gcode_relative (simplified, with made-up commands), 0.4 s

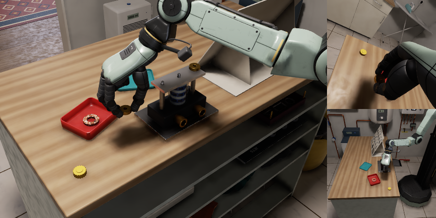R 656 199 113, 1 0 -100, 61 79 0, 20, tips 19 36 148, 31 74 150, 8 76 150, -13 51 67. Camera 208 685 628, 45 -64 -62, -81 -58 2

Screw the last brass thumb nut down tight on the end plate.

G91 G1 X-6.8 Y-31.5 Z32.6 A-0.2 B0.3 C16.9 S5.0
